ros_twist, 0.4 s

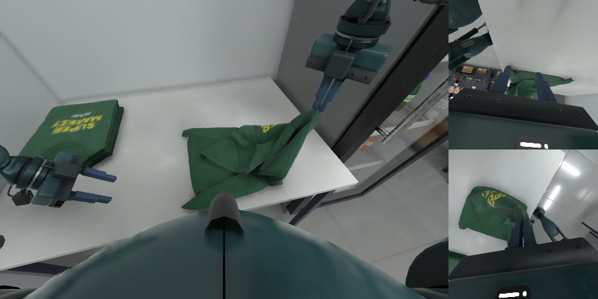R 421 -215 1086, -1 0 -100, -63 -78 1, 4. L 310 304 904, 13 -63 -76, 98 19 1, 50. Base. Head 0 50. Camera 106 0 1305, 64 0 -77, 0 -100 0

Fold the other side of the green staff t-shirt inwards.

right_twist: {linear: {x: 0.002, y: -0.072, z: -0.043}, angular: {x: 0.01, y: 0.00, z: -0.63}}
right_gripper: {position: 0.007}
left_twist: {linear: {x: 0.000, y: 0.000, z: 0.000}, angular: {x: 0.00, y: 0.00, z: 0.00}}
left_gripper: {position: 0.050}
cmd_vel: {linear: {x: 0.000, y: 0.000}, angular: {z: 0.000}}
head: {pan: 0.00, tilt: 0.00}
